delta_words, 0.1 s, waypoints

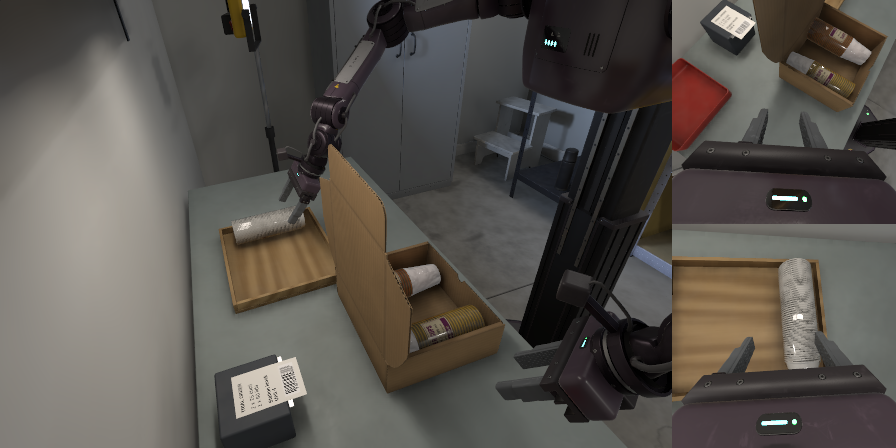R -165 540 879, -54 84 -6, -34 -16 93, 87. L 198 432 282, -45 79 42, 68 0 73, 45. Base. Camera 647, -4 56 82, 100 6 0

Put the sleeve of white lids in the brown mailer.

R left 30 down 5 away 22 tipaway 0 L right 0 tipaway 0 B500500500
